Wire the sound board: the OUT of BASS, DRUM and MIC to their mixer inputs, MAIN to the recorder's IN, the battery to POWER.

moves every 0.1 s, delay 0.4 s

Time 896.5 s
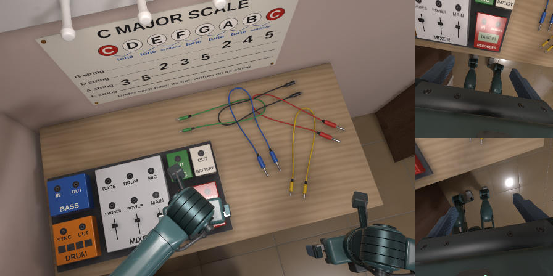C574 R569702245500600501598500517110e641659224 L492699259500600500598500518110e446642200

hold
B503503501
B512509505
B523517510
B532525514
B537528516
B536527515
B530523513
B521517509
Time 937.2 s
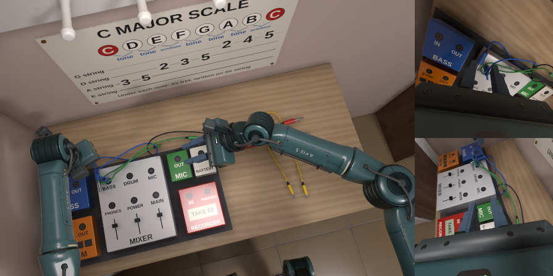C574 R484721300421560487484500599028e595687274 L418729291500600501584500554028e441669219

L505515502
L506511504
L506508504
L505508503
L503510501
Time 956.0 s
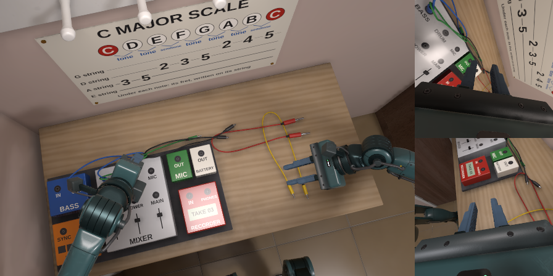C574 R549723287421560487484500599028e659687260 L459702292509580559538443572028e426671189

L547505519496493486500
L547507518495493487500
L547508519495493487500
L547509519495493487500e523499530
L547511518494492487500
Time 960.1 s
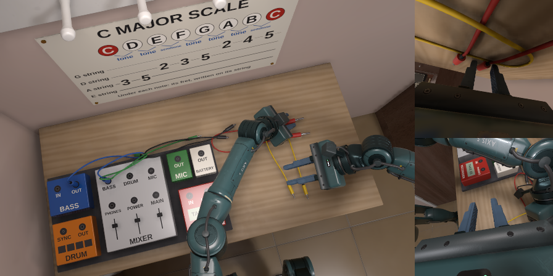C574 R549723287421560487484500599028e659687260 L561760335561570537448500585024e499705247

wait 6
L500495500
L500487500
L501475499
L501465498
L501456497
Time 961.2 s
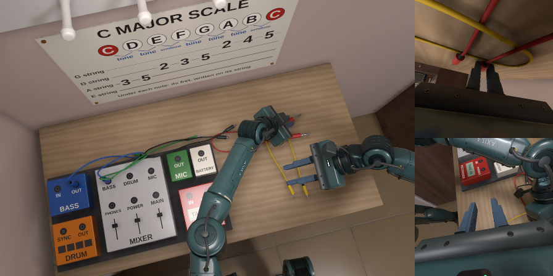C574 R549723287421560487484500599028e659687260 L561760335560570537448500585013e499705247

L501451495501501501500
L499450493503502504500e485463502
L496451491505503507500
L491452489507505511500
L485455488509506514500
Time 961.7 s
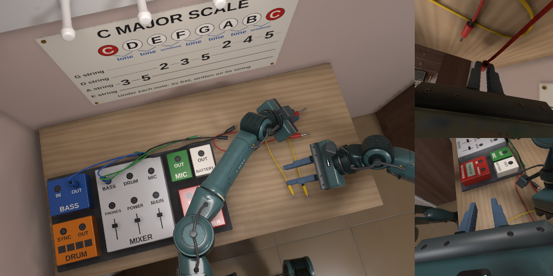C574 R549723287421560487484500599028e659687260 L561742334560571538448499585013e492696249

L476460486510507517500
L469465485510508518500
L462471484509509519500
L458477483508508518500
L455482483507508518500
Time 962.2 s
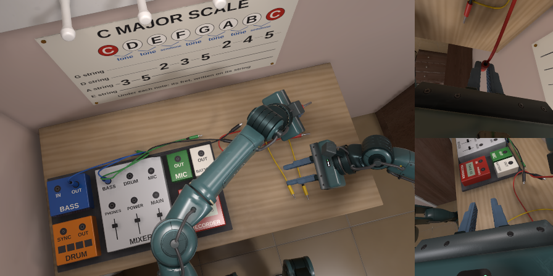C574 R549723287421560487484500599028e659688260 L555715329549576543457478588013e483675247

L453487483506508518500
L451490483505508517500
L451493482505508517500
L451495482504508517500e474488476
L450497483503507517500
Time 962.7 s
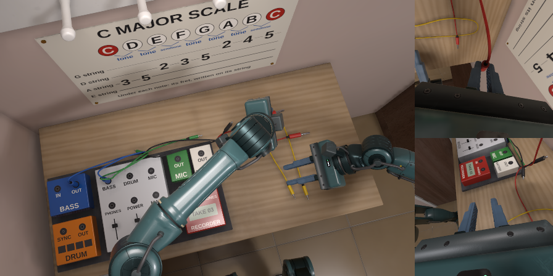C574 R549723287421560487484500599028e659688260 L533702320528582550483453587013e469659238

L449501483503507518500
L449504483502508518500
L450505483501508518500
L450508483501508518500e479501474
L450510483501508518500
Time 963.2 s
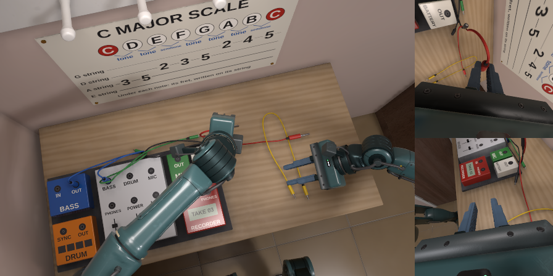C574 R549723287421560487484500599028e659687260 L505698310509584554513445583013e453653224

L451512483500507519500
L452516484499507520500
L454520485498508520500
L455523485497508521500e488508481
L457526486496508522500
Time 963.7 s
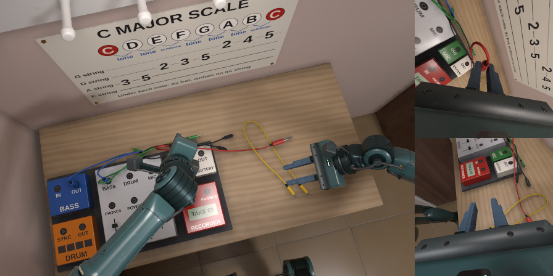C574 R549723287421560487484500599028e659687260 L477703300489582556544453577013e440654210

L464528488495508521500
L470531490495507519500e492518495
L478529493496505515500e494518499
L486526495497503510500
L492520498499501505500
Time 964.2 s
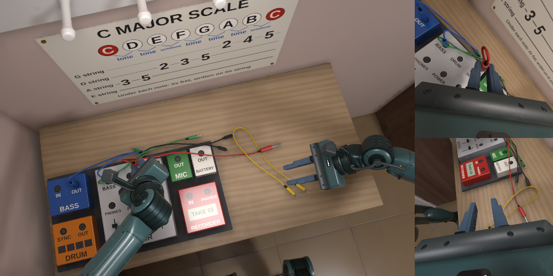C574 R549723287421560487484500599028e659687260 L453715291466576555569481569013e432660199

L496515499
L497510499500500500500e497512499
L499506499e498511500
L499503500
hold
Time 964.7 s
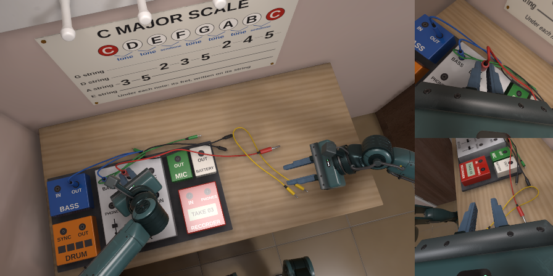C574 R549723287421560487484500599028e659687260 L444729289455571554576500565013e430667198

hold
hold
L499501501
L499503502500500501500
L499505503
L498506503
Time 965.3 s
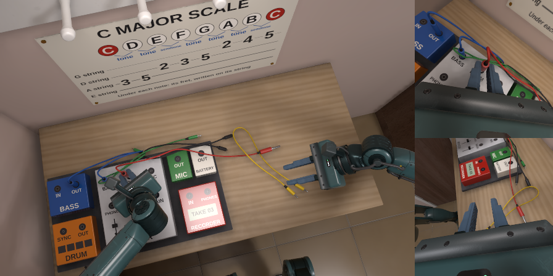C574 R549723287421560487484500599028e659687260 L443731288455571554576500564013e429671198

L499506502
L500505500
L500506500
L500507500
L500505500
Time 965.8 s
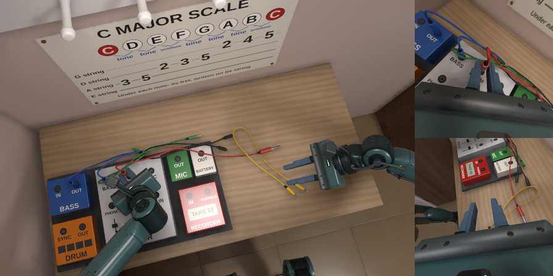C574 R549723287421560487484500599028e659687260 L442734289454571554576500565013e429671199

L500503500
L500502500
hold
hold
hold
